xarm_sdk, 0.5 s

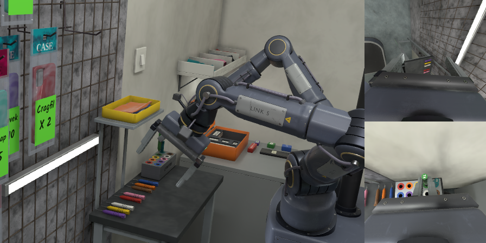R 662 -204 125, 69 5 -72, 8 -100 0, 12. L 372 432 290, 50 -2 -87, 86 7 50, 110. Base. Camera -66 1416 713, 36 -89 -28, -91 -40 10
right.set_servo_cartesian([662.2, -204.5, 125.4, -180.0, -44.1, 4.4])
right.set_gripper_position(91)
left.set_servo_cartesian([372.4, 431.7, 290.0, 150.1, 2.8, 93.1])
left.set_gripper_position(850)
base.move(0.0, 0.0, 0.0)

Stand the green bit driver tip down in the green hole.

right.set_servo_cartesian([662.3, -204.8, 113.0, -180.0, -44.1, 4.4])
right.set_gripper_position(76)
left.set_servo_cartesian([372.4, 431.7, 290.0, 150.0, 2.7, 93.1])
base.move(0.0, -0.1, 0.0)
